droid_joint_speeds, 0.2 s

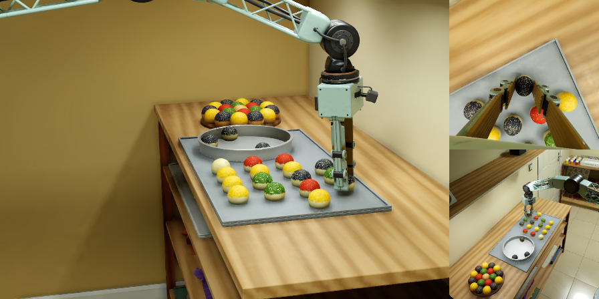R joints 9 77 38 0 62 26, 1124 -174 49, 6 -1 -100, -57 -82 -2, 44. Torso joints 274. Base. Camera 520 -1830 630, 18 94 -28, 98 -19 -2

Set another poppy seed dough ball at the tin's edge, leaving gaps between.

[-0.04, -0.17, 0.10, 0.00, 0.07, -0.01, 0.75, 0.000, 0.000, 0.000, 0.00]
